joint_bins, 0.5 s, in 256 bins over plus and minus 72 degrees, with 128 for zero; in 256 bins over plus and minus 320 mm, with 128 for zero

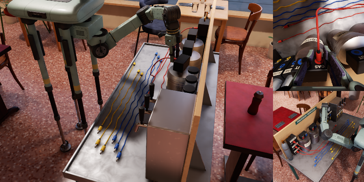R joints -41 117 71 89 -112 -105 -41, 724 -83 264, 12 2 -99, 26 97 5, 28. Torso joints 570. Base. Camera 877 -1232 922, -24 75 -62, 95 30 0

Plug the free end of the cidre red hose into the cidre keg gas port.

128 128 128 128 128 128 128 1 128 128 128 128
